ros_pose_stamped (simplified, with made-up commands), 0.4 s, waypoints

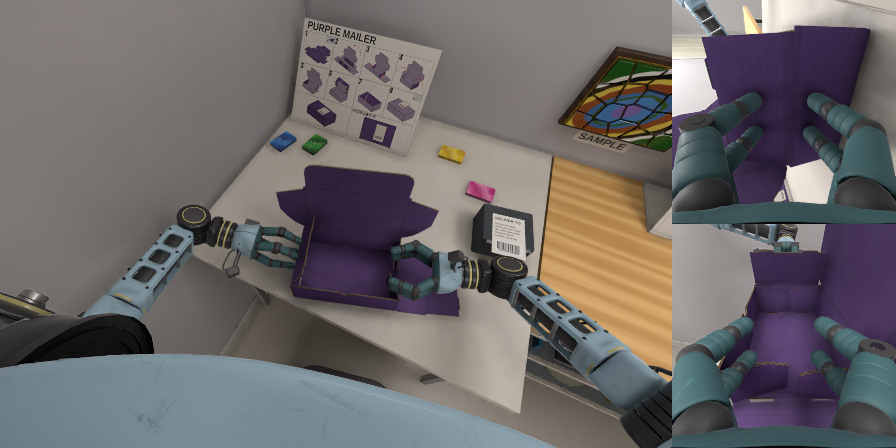R 387 -53 911, -8 98 -17, 100 8 1, 54, tips 19 -35 131, 19 35 131, -19 35 131, -19 -36 131. L 374 181 905, 7 -95 -32, -2 31 -95, 41, tips 19 29 131, 19 -28 131, -19 -30 131, -19 28 131. Base. Head 13 59. Camera 111 18 1515, 51 12 -85, 23 -97 0
right_pose: {position: {x: 0.3873, y: -0.0532, z: 0.9112}, orientation: {x: -0.516, y: -0.565, z: -0.439, w: 0.471}}
right_gripper: {position: 0.0545}
right_thumb: {thumb_x: 0.0187, thumb_y: -0.0353, thumb_z: 0.1314}
right_index: {index_x: 0.0186, index_y: 0.0354, index_z: 0.1310}
right_middle: {middle_x: -0.0186, middle_y: 0.0353, middle_z: 0.1305}
right_ring: {ring_x: -0.0186, ring_y: -0.0359, ring_z: 0.1311}
left_pose: {position: {x: 0.3739, y: 0.1811, z: 0.9050}, orientation: {x: -0.031, y: 0.810, z: -0.585, w: 0.023}}
left_gripper: {position: 0.0406}
left_thumb: {thumb_x: 0.0190, thumb_y: 0.0287, thumb_z: 0.1310}
left_index: {index_x: 0.0186, index_y: -0.0281, index_z: 0.1309}
left_middle: {middle_x: -0.0186, middle_y: -0.0296, middle_z: 0.1312}
left_ring: {ring_x: -0.0186, ring_y: 0.0282, ring_z: 0.1313}
base: {forward: 0.0000, left: 0.0000, turn_left: 0.000}
head: {pan: 0.235, tilt: 1.027}

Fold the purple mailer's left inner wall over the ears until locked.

right_pose: {position: {x: 0.3889, y: -0.0551, z: 0.8995}, orientation: {x: -0.520, y: -0.563, z: -0.435, w: 0.473}}
right_gripper: {position: 0.0549}
right_thumb: {thumb_x: 0.0187, thumb_y: -0.0347, thumb_z: 0.1314}
right_index: {index_x: 0.0186, index_y: 0.0357, index_z: 0.1311}
right_middle: {middle_x: -0.0186, middle_y: 0.0533, middle_z: 0.1305}
right_ring: {ring_x: -0.0186, ring_y: -0.0434, ring_z: 0.1307}
left_pose: {position: {x: 0.3759, y: 0.1672, z: 0.8986}, orientation: {x: -0.044, y: 0.924, z: -0.379, w: 0.016}}
left_gripper: {position: 0.0401}
left_thumb: {thumb_x: 0.0190, thumb_y: 0.0290, thumb_z: 0.1309}
left_index: {index_x: 0.0186, index_y: -0.0284, index_z: 0.1308}
left_middle: {middle_x: -0.0186, middle_y: -0.0265, middle_z: 0.1312}
left_ring: {ring_x: -0.0186, ring_y: 0.0284, ring_z: 0.1312}
base: {forward: 0.0000, left: -0.0001, turn_left: 0.000}
